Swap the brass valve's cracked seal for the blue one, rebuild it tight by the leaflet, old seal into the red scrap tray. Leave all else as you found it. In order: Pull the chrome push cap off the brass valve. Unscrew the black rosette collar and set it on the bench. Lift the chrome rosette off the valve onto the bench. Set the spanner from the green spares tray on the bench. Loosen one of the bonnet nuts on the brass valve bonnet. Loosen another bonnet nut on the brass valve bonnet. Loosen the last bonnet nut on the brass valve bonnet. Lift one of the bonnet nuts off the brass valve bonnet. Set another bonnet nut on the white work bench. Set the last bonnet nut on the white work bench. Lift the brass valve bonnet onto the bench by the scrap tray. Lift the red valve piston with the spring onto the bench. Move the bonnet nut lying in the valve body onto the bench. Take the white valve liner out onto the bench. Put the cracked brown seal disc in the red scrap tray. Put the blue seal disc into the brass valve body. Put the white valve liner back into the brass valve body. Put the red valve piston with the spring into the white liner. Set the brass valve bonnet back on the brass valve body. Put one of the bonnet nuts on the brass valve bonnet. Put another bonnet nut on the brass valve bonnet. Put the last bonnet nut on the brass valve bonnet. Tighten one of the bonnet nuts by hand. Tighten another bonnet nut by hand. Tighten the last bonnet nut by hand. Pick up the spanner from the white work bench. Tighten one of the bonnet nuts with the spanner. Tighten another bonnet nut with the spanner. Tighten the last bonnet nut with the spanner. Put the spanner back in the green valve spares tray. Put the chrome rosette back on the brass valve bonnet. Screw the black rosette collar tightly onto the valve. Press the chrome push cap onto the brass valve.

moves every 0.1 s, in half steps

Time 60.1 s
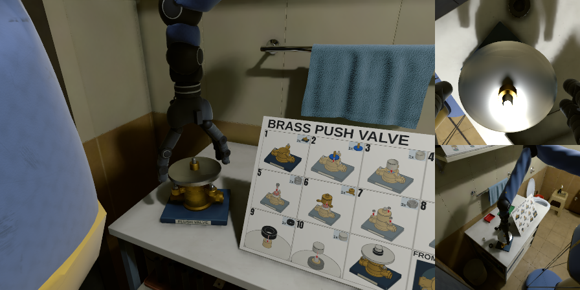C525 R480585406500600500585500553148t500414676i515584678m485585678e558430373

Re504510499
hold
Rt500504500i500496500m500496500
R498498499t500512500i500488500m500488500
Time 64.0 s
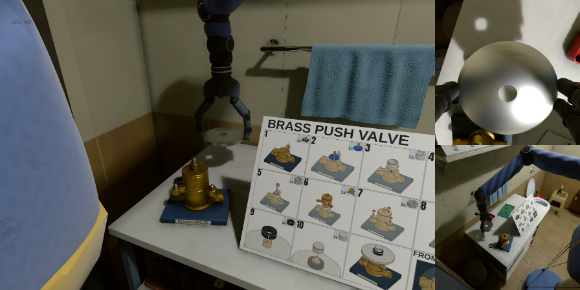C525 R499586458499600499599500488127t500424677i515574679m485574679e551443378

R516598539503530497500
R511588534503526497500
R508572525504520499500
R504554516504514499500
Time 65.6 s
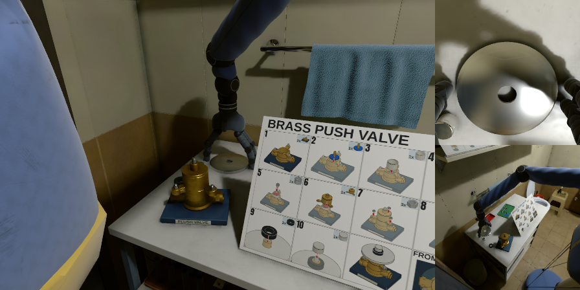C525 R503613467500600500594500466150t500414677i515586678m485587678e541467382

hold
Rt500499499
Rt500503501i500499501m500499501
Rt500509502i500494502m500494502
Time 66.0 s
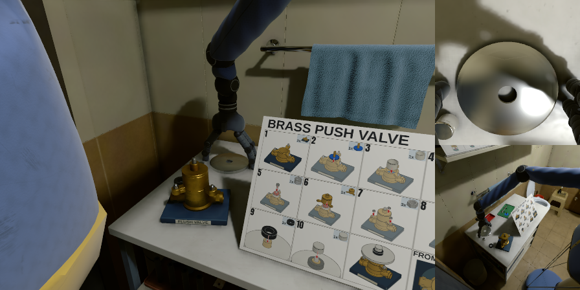C525 R503613467500600500594500466152t500412676i515588678m485589678e541467382

Rt500515504i500489503m500489503
Rt500519505i500486504m500486504
R497492495t500516504
R497476495t500511502i500493502m500493502
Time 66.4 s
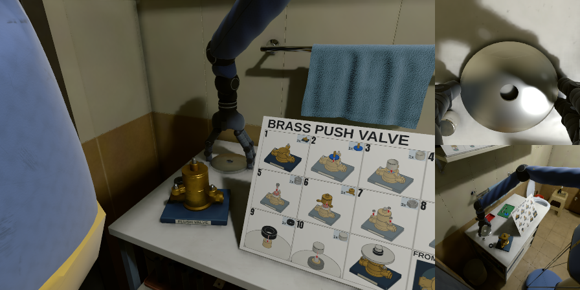C525 R503612466500600500594500466129t500426680i515577681m485578681e542466382

R485462499500510498500t500507501i500495501m500496501
R468452504500528498500t500507501i500493501m500494501
R449452502498542499500t500508500m500493500
R437452505498552499500t500509500i500492500m500493500
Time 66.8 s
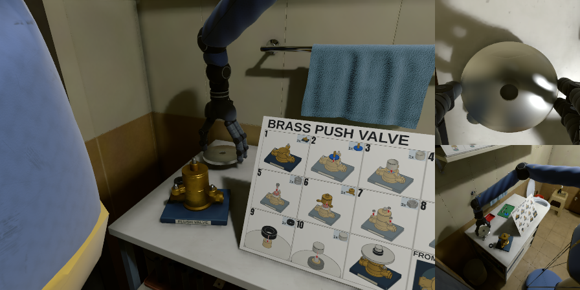C525 R495602467500600500583500444128t500426679i515576681m485577681e541463382

R436452507497556497500t500510500i500491500m500493500
R435454506497558497500t500512500i500490500m500492500
R447458501498560499500t500513501i500490501m500491501e466504512
R464462495498560499500t500514501i500489501m500490501
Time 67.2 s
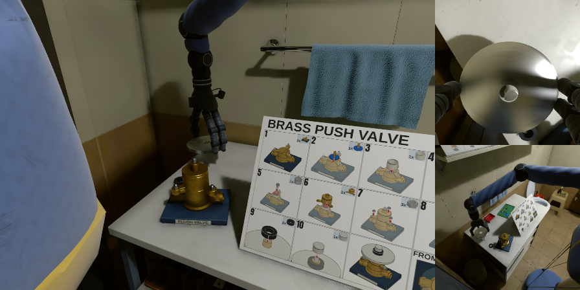C525 R483593468501600497550497413127t500426678i515575679m485576680e535463385

R489470488498560499500
R511480479498560500500
R534486471496560501500e536492487
R553492462496560501500e551488481
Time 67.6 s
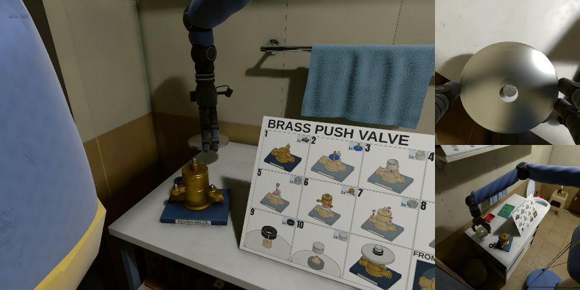C525 R488589463499600495506495400127t500426678i515575679m485576679e541463382

R560494460496558501500e563506472
R566498457496558501500e568510467
R566496459496560501500e566496465
R564496460496560501500e567502461
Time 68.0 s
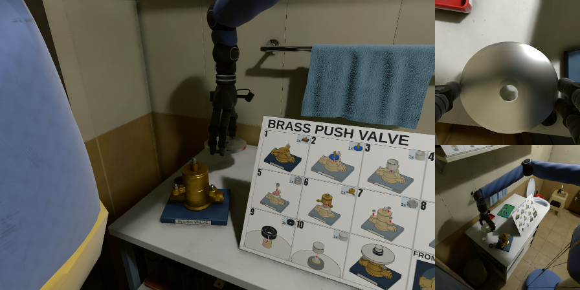C525 R502589455496600495461494408127t500426678i515575679m485576679e557462375

R564496458496560501500e568516457
R564498458496558501500
R564496460499558502500
R564498458499560502500
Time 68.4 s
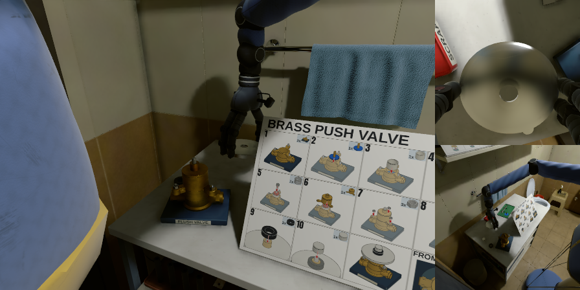C525 R517589446492600496425492435127t500426678i515575679m485576679e574465363

R564496458499560502500
R564496458499560502500
R564498458499560502500
R565498461499558502500e557516437
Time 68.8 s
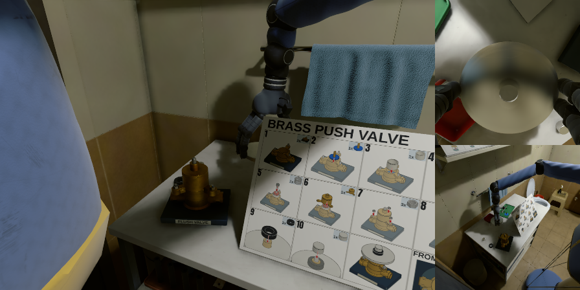C525 R532589437489599500404490476127t500426678i515575679m485576679e589470348

R564498466499558502500e551510440
R565502470500560502500
R566506474501560504500
R568508481501558504500
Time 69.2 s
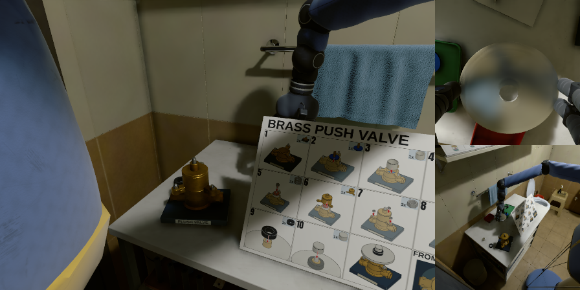C525 R547591431488599505403487521127t500426678i515575679m485576679e600473334

R568510485500558502500
R568512492500560502500
R569514495502560501500
R569516497502558500500
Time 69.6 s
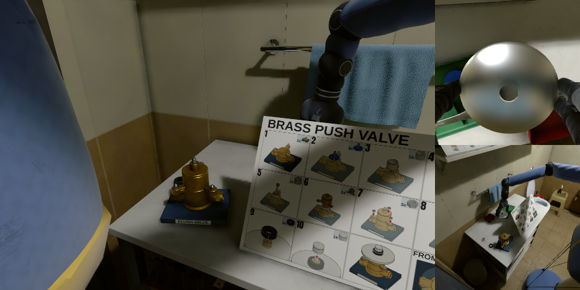C525 R563594430490599511423485562127t500426678i515575679m485576679e606478323

R568516500502558500500
R565516498504558499500
R564514499504554499500
R559512496504550499500
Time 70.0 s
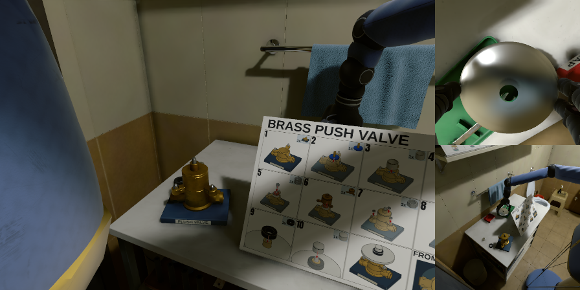C525 R578598430495599516455484588127t500426678i515575679m485576679e609482316

R549508498504544499500
R537508499502534500500
R529504501502526500500
R524504498502522500500
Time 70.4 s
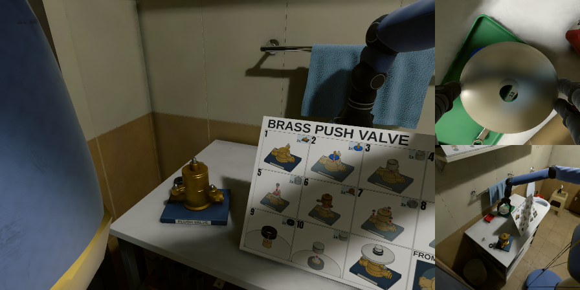C525 R586601430499598518479483596127t500426678i515575679m485576679e610485313

R524504496501522498500
R524502498501522498500
R516500500502516500500
R506498499
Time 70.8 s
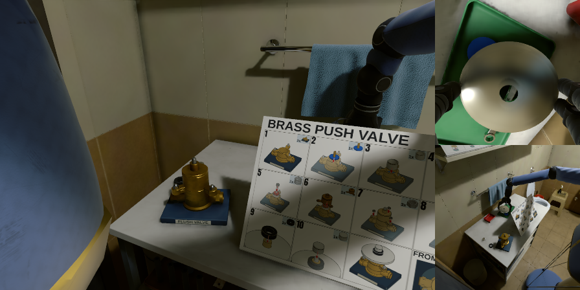C525 R591602430501598518492482598127t500426678i515575679m485576679e610487312

hold
hold
R506500501501510498500
R515504502501520498500
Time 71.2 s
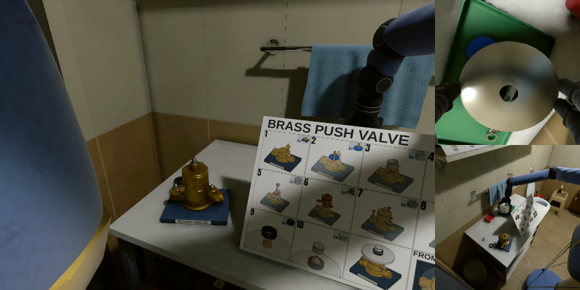C525 R593602430503598519497481598127t500426678i515575679m485576679e610487311

R519508503502524500500
R520510505502524500500
R518510506501524498500
R516510506501524498500t500515501i500487502m500490501
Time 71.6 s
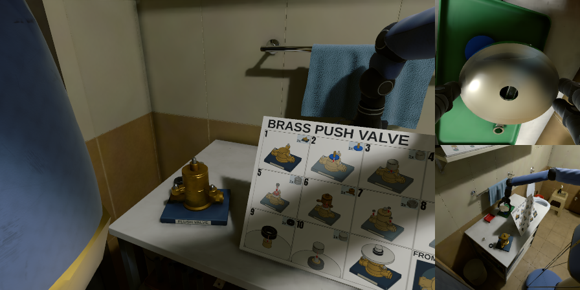C525 R597605432507598518515481597127t500426678i515575679m485575679e609489312

R516514506501522498500e489510515
R514512505502518500500e493504512
R509508504502510500500e494508508
hold
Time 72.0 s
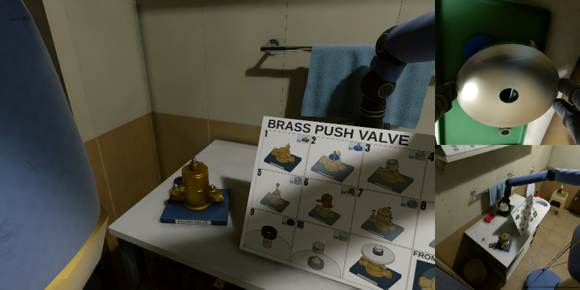C525 R600606433508598518525481595127t500425677i515575679m485575679e608490314

hold
R498500499503500497500
R498496499505502497500
R497492497507500496500
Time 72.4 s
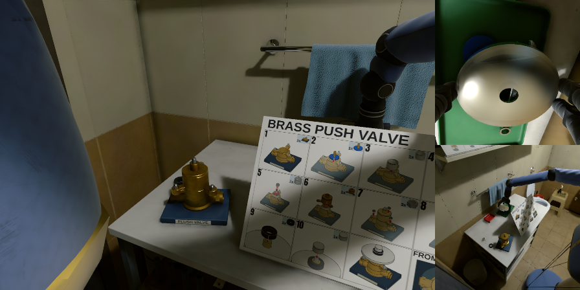C525 R600606433510598520526479594127t500426677i515575679m485574679e609490313

R497490497509500496500
R495486495509500496500
R494482493507500496500
R491480488505500497500
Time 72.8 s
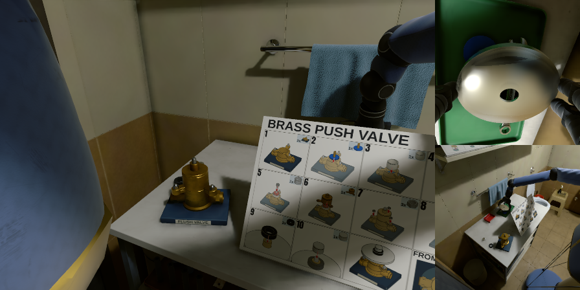C525 R600603432513596525525473593125t500426677i515576679m485572679e611490308

R488480484t500516502m500494501
R487480479t500517501i500484501
R483478471
R481478464499498502500i500480502
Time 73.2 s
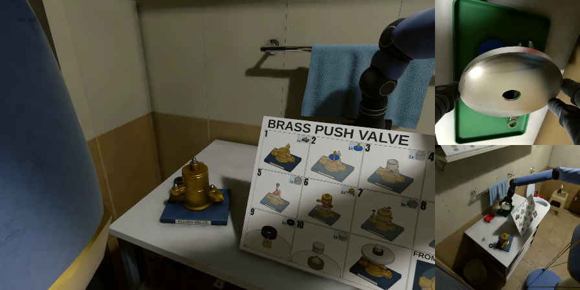C525 R597600427513596526525472593122t500429678i515578678m485569680e613488303

R478476460495500503500
R475472457493500504500e509486487
R473470455493500504500e509484487
R478474462493500504500e506488492
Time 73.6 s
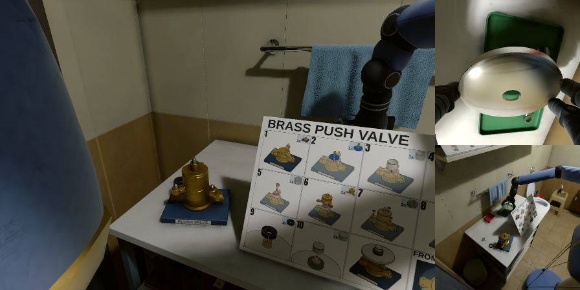C525 R592595417511597522525476594122t500429677i515578678m485569680e616485298

R483478473495500503500
R487482479495500503500
R487484481494500501500
R490488486
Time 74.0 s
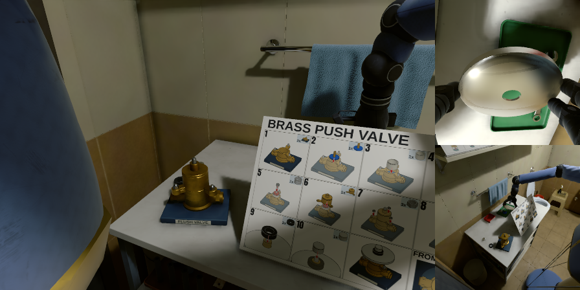C525 R589592413509598519526480594122t500429677i515578678m485569680e617484297

R495492495498500500500
Rt500514501i500478503m500498500
hold
R496496499
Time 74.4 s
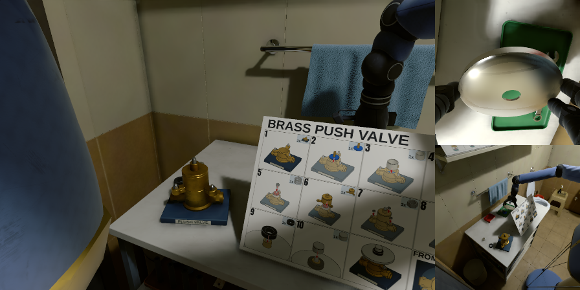C525 R589592412509598518526480595121t500429677i515578678m485568680e617483297

R487496505500496498500
R474496513497490497500
R457496525497480495500
R441496535496474493500
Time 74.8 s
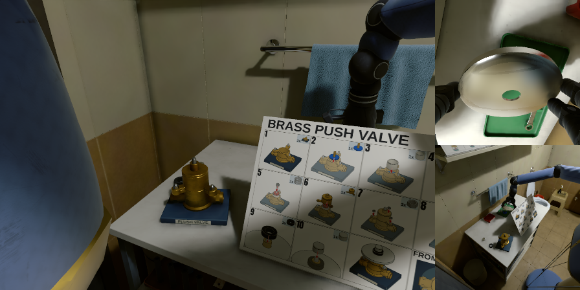C525 R583592417510598517515481597121t500429677i515578678m485568680e615484302

R435496537496472491500
R433496537496472491500e470502563
R433496537498470490500e470498561
R431494538498470490500e471482565
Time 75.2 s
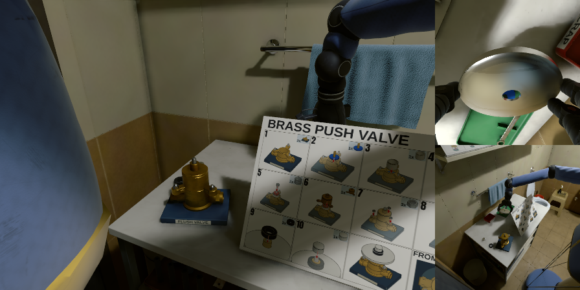C525 R569592425513598517492484598121t500429677i515578678m485568680e609484315

R433496537498472490500e469474567
R433494539500472490500e466482564
R433496537500470492500e464496556
R432496535500470492500e463502552
